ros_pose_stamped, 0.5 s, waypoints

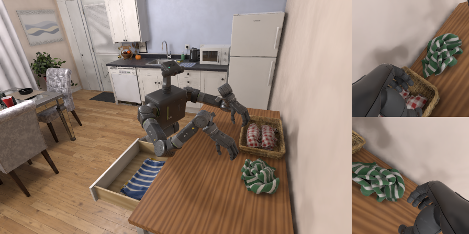R 651 -194 1044, 9 3 -100, 95 29 9, 47, tips 15 16 124, 21 78 125, 4 77 125, -13 78 122, -27 80 109. L 563 95 1054, 9 0 -100, -99 5 -9, 47, tips 15 -16 124, 21 -78 125, 4 -78 125, -12 -78 122, -27 -81 109. Base. Camera 1010 -882 1674, -63 62 -48, 72 69 -6
right_pose: {position: {x: 0.6505, y: -0.1942, z: 1.0437}, orientation: {x: 0.595, y: 0.803, z: 0.037, w: 0.026}}
right_gripper: {position: 0.0470}
right_thumb: {thumb_x: 0.0150, thumb_y: 0.0156, thumb_z: 0.1241}
right_index: {index_x: 0.0208, index_y: 0.0779, index_z: 0.1254}
right_middle: {middle_x: 0.0037, middle_y: 0.0774, middle_z: 0.1254}
right_ring: {ring_x: -0.0127, ring_y: 0.0781, ring_z: 0.1219}
right_little: {little_x: -0.0273, little_y: 0.0801, little_z: 0.1092}
left_pose: {position: {x: 0.5630, y: 0.0951, z: 1.0541}, orientation: {x: -0.687, y: 0.725, z: -0.031, w: 0.033}}
left_gripper: {position: 0.0470}
left_thumb: {thumb_x: 0.0150, thumb_y: -0.0159, thumb_z: 0.1245}
left_index: {index_x: 0.0209, index_y: -0.0775, index_z: 0.1253}
left_middle: {middle_x: 0.0041, middle_y: -0.0783, middle_z: 0.1250}
left_ring: {ring_x: -0.0124, ring_y: -0.0781, ring_z: 0.1216}
left_little: {little_x: -0.0275, little_y: -0.0805, little_z: 0.1095}
base: {forward: 0.0000, left: 0.0000, turn_left: 0.000}

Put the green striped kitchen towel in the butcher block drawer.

right_pose: {position: {x: 0.7538, y: -0.1724, z: 0.9367}, orientation: {x: 0.422, y: 0.906, z: 0.029, w: 0.014}}
right_gripper: {position: 0.0466}
right_thumb: {thumb_x: 0.0149, thumb_y: 0.0158, thumb_z: 0.1241}
right_index: {index_x: 0.0205, index_y: 0.0770, index_z: 0.1253}
right_middle: {middle_x: 0.0038, middle_y: 0.0775, middle_z: 0.1253}
right_little: {little_x: -0.0271, little_y: 0.0807, little_z: 0.1092}
left_pose: {position: {x: 0.5630, y: 0.0956, z: 1.0532}, orientation: {x: -0.687, y: 0.725, z: -0.031, w: 0.032}}
left_thumb: {thumb_x: 0.0151, thumb_y: -0.0159, thumb_z: 0.1245}
left_index: {index_x: 0.0208, index_y: -0.0767, index_z: 0.1252}
left_ring: {ring_x: -0.0126, ring_y: -0.0774, ring_z: 0.1216}
left_little: {little_x: -0.0274, little_y: -0.0806, little_z: 0.1094}
base: {forward: -0.0002, left: -0.0001, turn_left: 0.000}
